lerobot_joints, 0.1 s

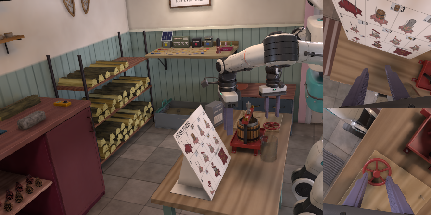R joints 51 72 -91 130 -125 71 134, 272 -286 728, -1 0 -100, 93 36 -1, 43. L joints 113 49 -123 111 -81 70 -104, 430 241 886, 0 0 -100, 34 -94 0, 41. Torso joints 346. Base. Camera 266 1380 1445, 33 -87 -36, -94 -32 -9
{"right_j1.pos": 51.2, "right_j2.pos": 72.2, "right_j3.pos": -90.6, "right_j4.pos": 130.4, "right_j5.pos": -124.6, "right_j6.pos": 70.6, "right_j7.pos": 133.6, "right_grip.pos": 34, "left_j1.pos": 112.7, "left_j2.pos": 49.0, "left_j3.pos": -123.5, "left_j4.pos": 110.5, "left_j5.pos": -81.2, "left_j6.pos": 70.1, "left_j7.pos": -104.4, "left_grip.pos": 32, "t1.pos": 345.5, "forward.pos": 0.0, "left.pos": 0.0, "turn_left.pos": 0.0}

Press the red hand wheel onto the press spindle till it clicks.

{"right_j1.pos": 50.9, "right_j2.pos": 72.3, "right_j3.pos": -90.8, "right_j4.pos": 130.3, "right_j5.pos": -125.0, "right_j6.pos": 70.3, "right_j7.pos": 133.6, "right_grip.pos": 34, "left_j1.pos": 112.7, "left_j2.pos": 49.0, "left_j3.pos": -123.5, "left_j4.pos": 110.6, "left_j5.pos": -81.2, "left_j6.pos": 70.2, "left_j7.pos": -104.3, "left_grip.pos": 32, "t1.pos": 345.5, "forward.pos": -0.1, "left.pos": 0.0, "turn_left.pos": 0.0}
